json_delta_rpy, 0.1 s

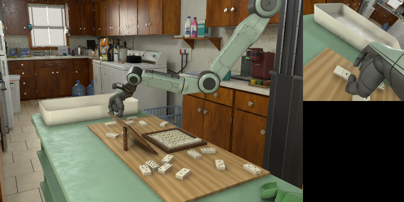R 719 -251 50, 14 6 -99, 36 -93 -1, 16, tips 22 32 129, 23 81 131, 8 53 89, -14 49 79. Camera 816 1125 446, -20 -95 -22, -98 21 0

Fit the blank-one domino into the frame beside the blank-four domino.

{"arm": {"position": {"x": 4.0, "y": 2.3, "z": -4.6}}}
